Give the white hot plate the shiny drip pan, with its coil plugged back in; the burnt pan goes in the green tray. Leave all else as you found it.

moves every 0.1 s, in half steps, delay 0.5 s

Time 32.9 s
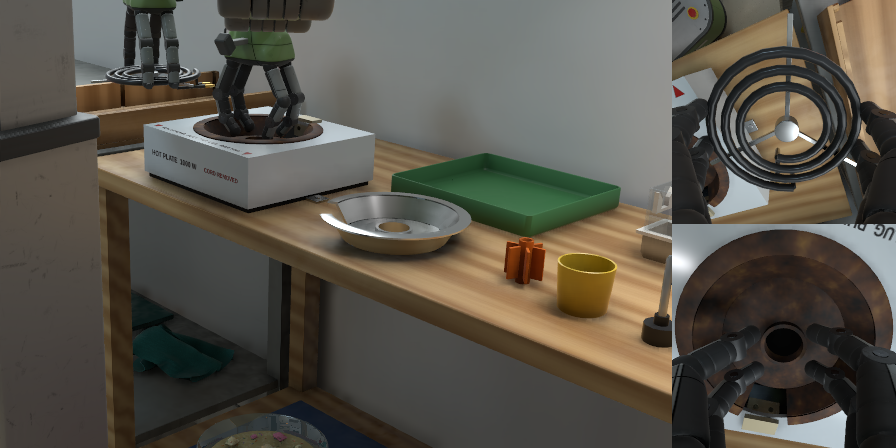C518 R474577590500600500412501548038t518473647i518527647m482527647r482473647e482521513 L432562619500600500463500593124t519570647i518430646m482428647r482569647e414515545

Rt500505500i500495500m500495500r500505500 Li502552502m502553502r502448501
Li502552502m502553502r502448501
Rt500505500m500495500r500505500 Li502552502m502553502r502448501
Rt500500499i500495500m500495500r500501500 Li502552502m502553502r502448501
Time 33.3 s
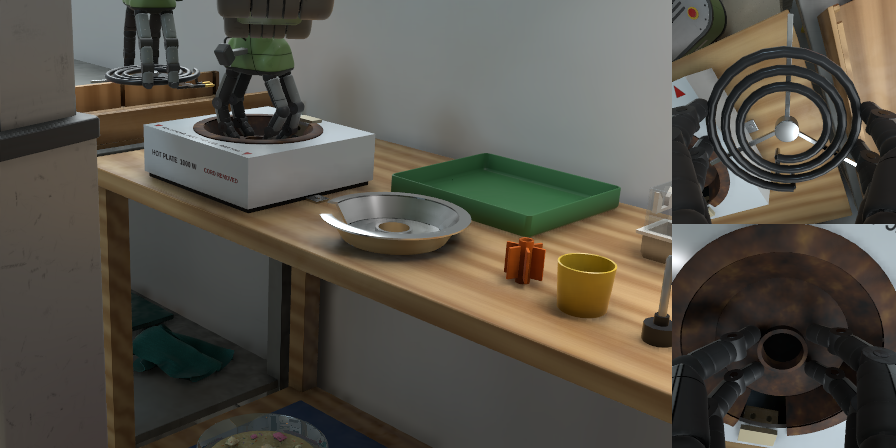C518 R474578590500600501412500548038t518473647i518527647m482526647r482473647e482522513 L432562619500600500463500593124t519570647i518430646m482429647r482569647e414515545

Rt500499500i500499500m500495500 Li502552502m502553502r502448501
Rt500502499i500498499m500498499r500502499 Li503552502m503553502r503448501
Rt500507499i500494498m500494498r500508498 Li503552502m503553502r503448501
Rt500509498i500491497m500491497r500511497 Li503552502m503553502r503448501
R502500494i500492498r500508498 Li503552502m503553502r503448501
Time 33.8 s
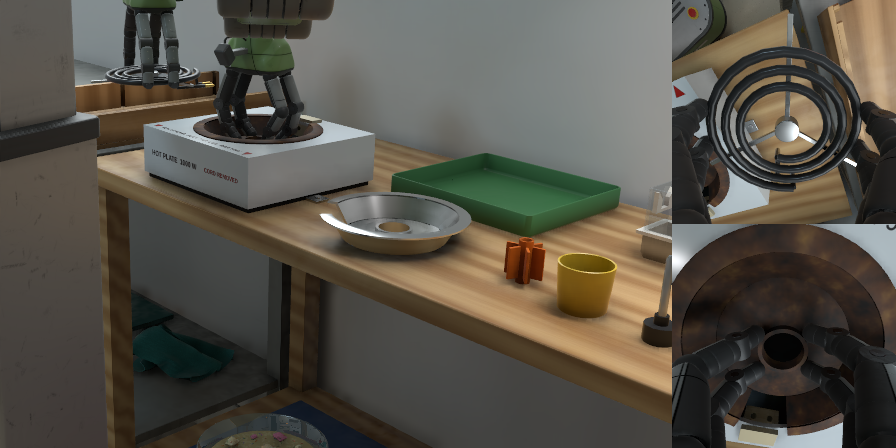C518 R474578590500600500412500548031t518477647i518524647m482522647r482474647e482522513 L432562619500600500463500593124t519570647i518430646m482429647r482569647e414515545

R501492496 Li503552502m503553502r503448501
R501476496 Li503552502m503553502r503448501
R500454497m500491497 Li503552502m503553502r503448501
R509440495 Li503552502m503553502r503448501
